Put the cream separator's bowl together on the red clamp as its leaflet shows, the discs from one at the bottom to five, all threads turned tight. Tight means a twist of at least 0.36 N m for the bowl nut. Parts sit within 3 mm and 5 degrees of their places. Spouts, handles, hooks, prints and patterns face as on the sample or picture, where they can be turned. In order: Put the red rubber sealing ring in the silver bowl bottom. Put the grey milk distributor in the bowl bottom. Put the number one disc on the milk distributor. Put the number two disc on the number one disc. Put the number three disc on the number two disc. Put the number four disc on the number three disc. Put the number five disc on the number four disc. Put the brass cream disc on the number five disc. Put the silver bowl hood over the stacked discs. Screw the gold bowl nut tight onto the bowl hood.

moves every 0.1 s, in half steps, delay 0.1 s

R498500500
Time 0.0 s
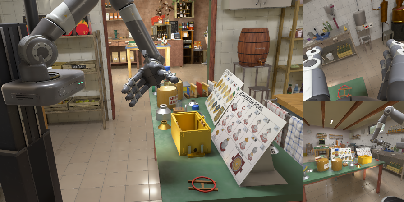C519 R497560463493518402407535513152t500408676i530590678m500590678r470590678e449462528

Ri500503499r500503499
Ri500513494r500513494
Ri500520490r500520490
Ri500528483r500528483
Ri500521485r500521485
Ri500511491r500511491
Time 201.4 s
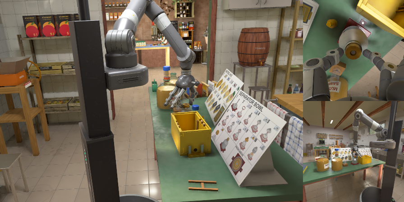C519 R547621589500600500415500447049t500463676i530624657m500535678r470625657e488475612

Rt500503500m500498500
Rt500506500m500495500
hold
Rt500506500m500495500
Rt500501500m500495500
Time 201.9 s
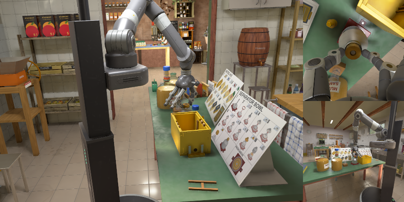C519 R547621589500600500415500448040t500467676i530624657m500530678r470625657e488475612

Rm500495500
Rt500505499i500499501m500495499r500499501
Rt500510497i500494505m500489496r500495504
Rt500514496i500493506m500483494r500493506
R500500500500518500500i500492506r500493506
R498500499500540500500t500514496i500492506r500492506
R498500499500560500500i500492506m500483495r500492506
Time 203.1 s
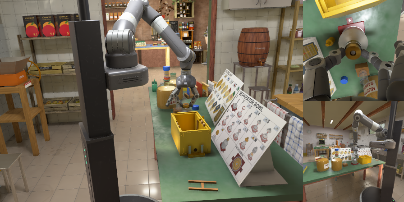C519 R547621589500600500404500527036t500469676i530604672m500527678r470605671e482482617

R498500499500534500500r500494503
R497500501500512500500i500496502r500494503
Rt500513497i500496501r500495502
Ri500497501r500495502
Rt500511497m500486496r500497501
Rt500505499i500501500m500494499r500501500
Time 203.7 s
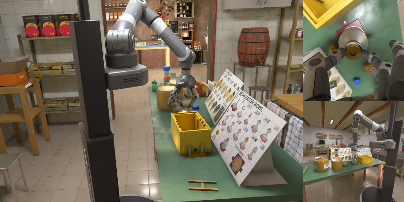C519 R547621590500600500412500548036t500469676i530595676m500527678r470596676e480485619

Rt500499500i500502499m500501500r500503499
Rt500498500m500502500
R498500499t500497500m500503500
Rt500497500i500501500m500504500
Rt500496500i500511495m500505500r500511494
Ri500519489r500516490
Rt500499500i500518489r500516490
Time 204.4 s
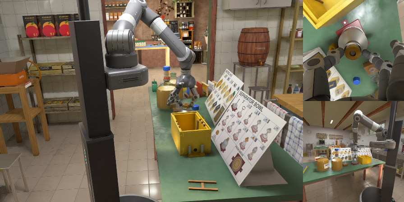C519 R547621589500600500412500548045t500464676i530600674m500532678r470601674e480484619

Ri500515489r500516489
Ri500510492m500501500r500511491
R500500500500490500500i500507494r500507494
R500500500500476500500r500504497
R500500500500456500500
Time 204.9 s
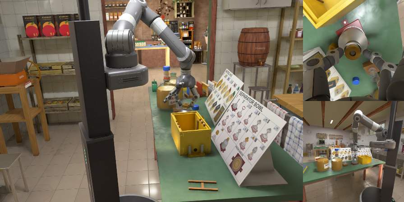C519 R546621589500600500409500542049t500463676i530623659m500535678r470623658e481484618

R501498498500440500500i500501499r500501499e514484490
R501498498500422500500i500501499
R500500500500408500500
R500500500500412500500
R501500498500426500500
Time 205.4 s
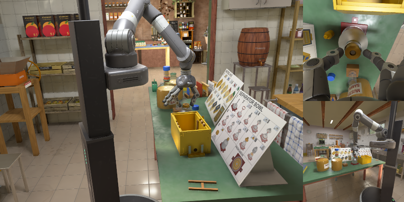C519 R547621589500600500402500482049t500463676i530624657m500535678r470624657e485479615

R499500497500454500500
hold
hold
R500500500t500504500m500497500
Rt500506500m500495500
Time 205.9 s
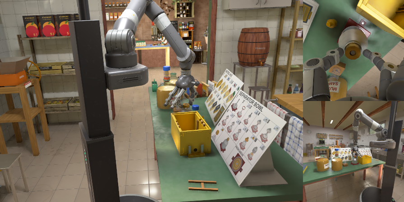C519 R547621589500600500415500447049t500463676i530624657m500535678r470624657e488475612

Rt500506500m500495500
Rt500506500m500495500
Rt500501499m500495500
Rm500495500
Rt500505499i500499501m500495499r500499501
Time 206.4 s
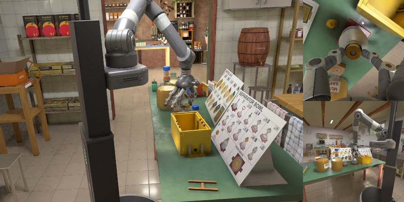C519 R547621589500600500415500448038t500467676i530624657m500528678r470624657e488475612

Rt500511497i500494505m500490496r500494505
Rt500515496i500493506m500484494r500493506
R500500500500518500500i500492506m500484494r500492506
R500498500500540500500i500492506r500492506
R498498499500560500500i500492506m500484495r500492506
R498498499500576500500i500492505r500492505
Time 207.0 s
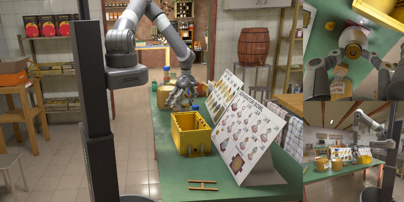C519 R547621589500600500408500461036t500469676i530615664m500527678r470615664e487477613

R498498499500582500500i500492505r500492505
R500498500500582500500i500492505r500492505
R498500499500572500500i500492505r500492505
R498498499500558500500i500492505r500492504
R498498499500534500500i500494503r500493504e487514508
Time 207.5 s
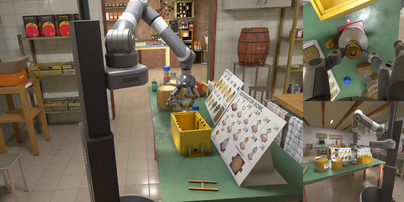C519 R547621589500600500406500533036t500469676i530603672m500527678r470603672e482483618

R498498499500512500500
Rr500496502
Ri500498501r500498501
Rt500511497i500498501m500486496r500499500
Rt500505499i500499500m500494499r500501500
Rt500499500i500501499m500501500
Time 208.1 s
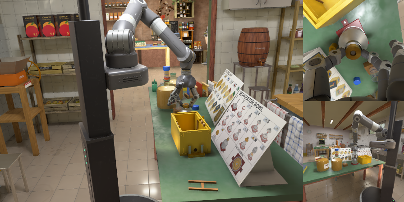C519 R547621589500600500412500548037t500468676i530595676m500528678r470596676e480485619

Rt500498500m500502500
Rt500497500m500503500
Rt500496500m500504500
Rt500496500i500511494m500505500r500512493
Ri500519489r500515491
Rt500499500i500520488r500516490
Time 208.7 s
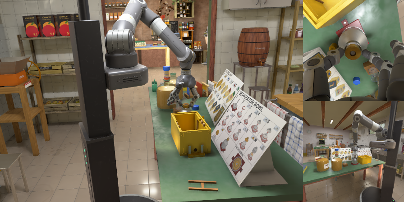C519 R547621589500600500412500548046t500464676i530599674m500533678r470599675e480485619

Ri500516489r500515489
Ri500509492r500513490
R500500500500490500500i500505495r500510492
R500500500500474500500i500504496
R500500500500456500500i500505496
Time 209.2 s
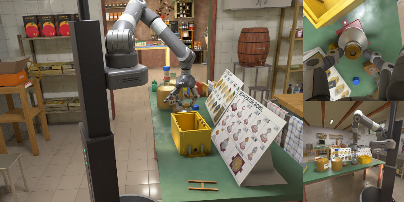C519 R547621589500600500411500545049t500463676i530620661m500535678r470622659e480485619

R500500500502440501500r500501499
R501500498500422500500i500504496
R501500498500408500500
R498498499500412500500
R500498500500426500500
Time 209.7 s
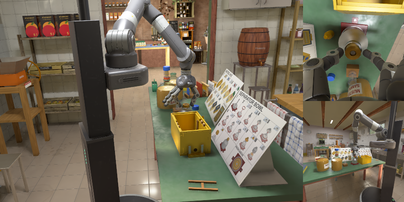C519 R547621589500600500402500482049t500463676i530624657m500535678r470624657e486479615

R500500500500456500500
R500500500500484500500
hold
hold
Rt500506500m500495500
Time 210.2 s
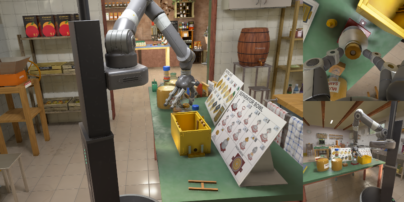C519 R547621589500600500415500447049t500463676i530625657m500535678r470624657e488475612

hold
Rt500506500m500495500
Rt500501500m500495500
Rm500495500
Rt500502499m500499499
Rt500507498i500497503m500493498r500497502
Rt500512497i500493506m500487496r500493506
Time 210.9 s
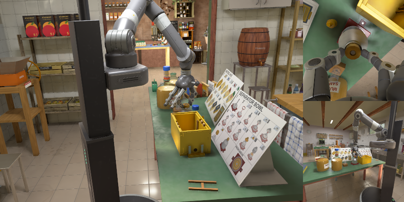C519 R547621589500600500415500448039t500467676i530625657m500529678r470624657e488475612

R500500500500508500500t500514496i500493506m500483495r500493506
R500500500500530500500i500492506r500492506
R498500499500552500500i500492506m500483495r500492506e482520517
R498500499500568500500i500492506r500492506
R498500499500578500500i500492505r500492505
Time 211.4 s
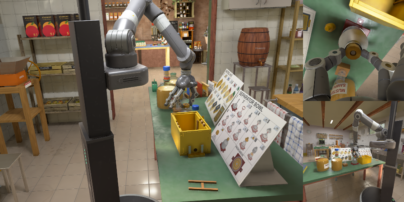C519 R547621589500600500406500467036t500469676i530615665m500527678r470614665e486478614

R498500499500584500500i500492505r500492505
R498500499500580500500i500492505r500492505
R498500499500566500500i500492505r500492505
R498500499500546500500i500492504
R498500499500524500500
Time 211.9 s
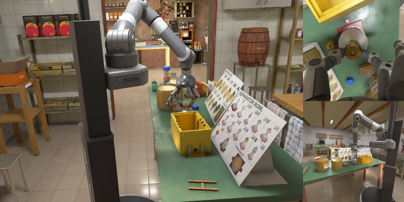C519 R547621589500600500409500542035t500469676i530602673m500527678r470601674e481485619

hold
Ri500497501
hold
Rt500508498i500499500m500490497
Rt500501500i500501500m500498500
Rt500499500i500502499m500501500
Rt500497500m500502500
Rt500497500m500503500
Rt500496500i500506497m500505500r500505497
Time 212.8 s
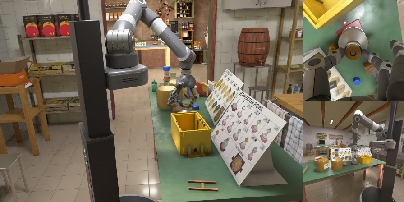C519 R547621589500600500412500548040t500466676i530597675m500529678r470599675e480485619

Rt500496500i500516491m500505500r500514491
Rt500498500i500520488r500515490
Ri500518488r500515489
Ri500512491r500513490
R500498500500494500500i500508494r500510492
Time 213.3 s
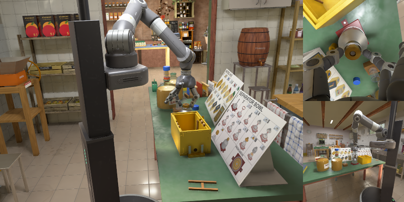C519 R547621589500600500412500548049t500463676i530618662m500535678r470616664e480485619

R500498500500482500500
R500500500500466500500
R500500500500450500500i500501499r500502499
R501500498500432500500
R499500497500414500500
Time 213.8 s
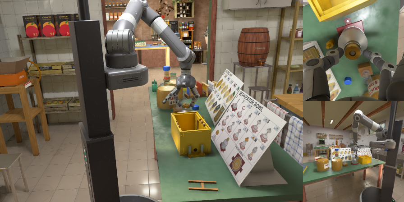C519 R547621589500600500401500517049t500463676i530624657m500535678r470625657e483481617

R500500500502408501500e522472481
R500500500502418501500
R501500498500438500500
R501498498500470500500
R500498500
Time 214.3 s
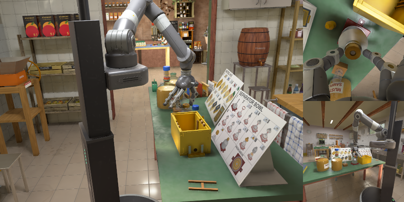C519 R547621589500600500413500450049t500463676i530624657m500535678r470625657e488476613

hold
hold
Rt500505500m500495500
hold
Rt500506500m500495500
Rt500505500m500495500
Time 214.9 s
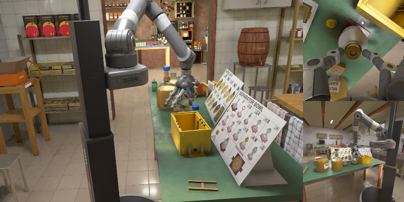C519 R547621589500600500415500448043t500466676i530624657m500531678r470625657e488476612

Rt500500499m500495500
Rt500501500m500499500
Rt500506498i500498501m500494498r500499501
Rt500511497i500493506m500488496r500495504
Rt500514496i500493506m500483494r500492507
Ri500492506r500493506
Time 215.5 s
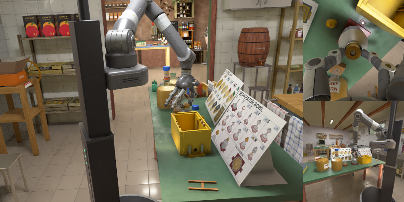C519 R547621589500600500415500448036t500468676i530621660m500528678r470622660e488476612

R500500500500508500500i500492506r500492506
R498500499500528500500i500492506r500492506
R498498499500550500500i500492505r500492505
R500500500500568500500i500492505r500492505
R500500500500580500500i500492505r500493504
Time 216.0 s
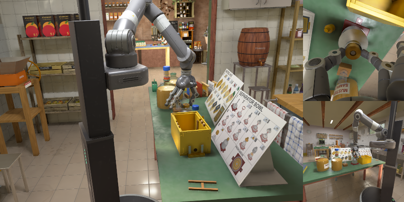C519 R547621589500600500404500473036t500469676i530608669m500527677r470609669e487478614

R498498499500584500500i500492505r500492504
R498500499498578499500i500493504r500493504
R500500500500566500500r500493503
R498500499500548500500r500494503
R498500499500522500500
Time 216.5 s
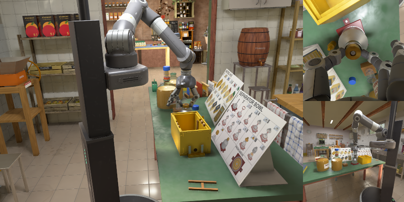C519 R547621589500600500410500543035t500469676i530599675m500527677r470598675e481484619

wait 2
Rt500507498i500499500m500490497
Rt500501500i500499500m500498500
Rt500499500i500501500m500501500
Rt500498500i500501500m500502500r500501500
Rt500497500m500504500
R500500500t500496500m500504500
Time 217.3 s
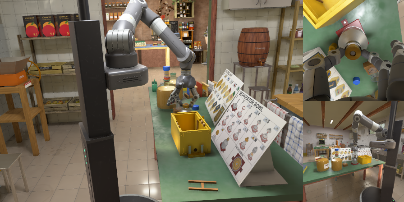C519 R547621589500600500412500547040t500466676i530599675m500529678r470596676e481485619

hold
Rt500499500i500507496m500503500r500507496
Ri500514491r500515491
Ri500516490m500502500r500516490
R500500500500496500500i500515489r500516489
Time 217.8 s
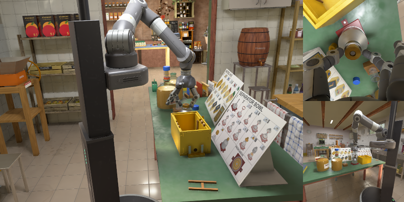C519 R547621589500600500412500547048t500463676i530610668m500534678r470609669e481485619

R500500500500484500500t500499500i500513490r500514489
R500498500500466500500r500511492
R500498500500448500500i500506495
R501500498500432500500
R501500498500414500500r500501499e520478484
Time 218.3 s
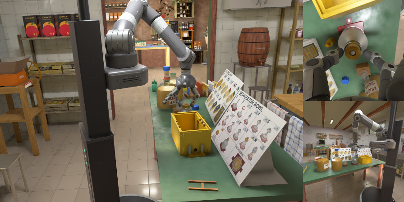C519 R547621589500600500401500517049t500463676i530623658m500535678r470624658e482482618

R501500498500408500500
R498500499500418500500
R500498500500438500500
R500498500500470500500
R500500500
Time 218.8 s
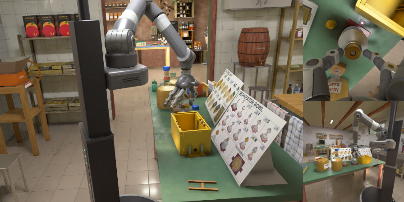C519 R547621589500600500415500448049t500463676i530624657m500535678r470625657e488476613

hold
hold
Rt500505500m500496500
hold
Rt500505500m500496500
Rt500505500m500496500
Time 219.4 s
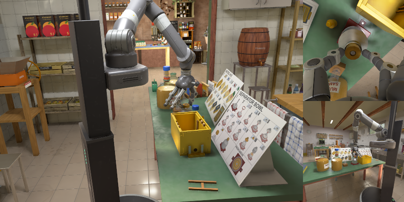C519 R547621589500600500415500448042t500466676i530624657m500531678r470625657e488476612

Rt500500499m500496500
Rt500499500m500496500
Rt500502500m500499500
Rt500508498i500497502m500493498r500497503
Rt500512497i500493506m500487496r500493506
Rt500513497i500492506m500484495r500493506
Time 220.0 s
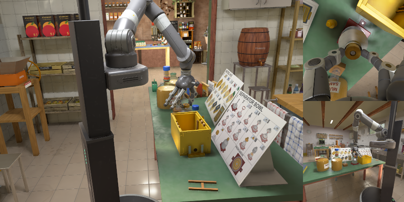C519 R547621589500600500415500448037t500468676i530622659m500528678r470624658e488476612

R500500500500508500500t500512497i500492506m500484495r500492506
R498500499500530500500t500512497i500492506m500484495r500492506
R498500499500554500500i500492505r500492506
R498500499500574500500i500492505r500492505
R498500499500580500500i500492505r500492505
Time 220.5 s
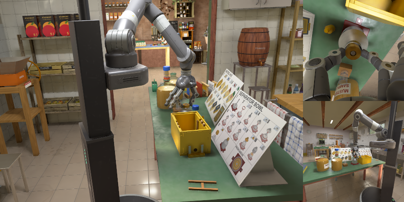C519 R547621589500600500403500475036t500469676i530610668m500527677r470611668e486478614

R500500500500570500500i500492505r500492505
R500500500500550500500i500492505r500492505
R498500499500526500500i500491504r500494503
hold
hold
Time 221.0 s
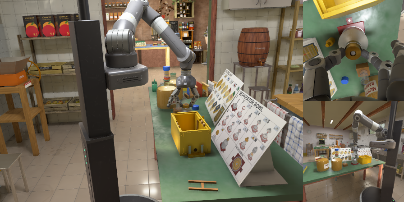C519 R547621589500600500403500523036t500469676i530597675m500527677r470599675e483483618

Rt500510497i500499501m500486496r500498501
Rt500504499i500501500m500494499r500499500
Rt500499500m500501500r500501500
Rt500498500m500502500
Rt500497500m500503500r500501500
R500500500t500496500m500504500
Rt500496500i500512493m500505500r500510494
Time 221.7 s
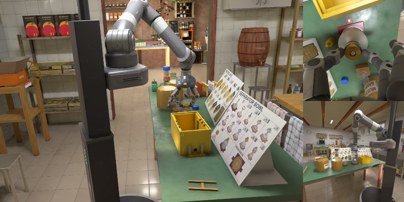C519 R547621589500600500403500522041t500465676i530596676m500530678r470600675e482483618

Rt500498500i500517491r500514491
R500500500500498500500i500516490r500515490
R500500500500488500500i500515490r500514490
R500498500500476500500i500513490m500501500r500512491
R500498500500464500500r500508493
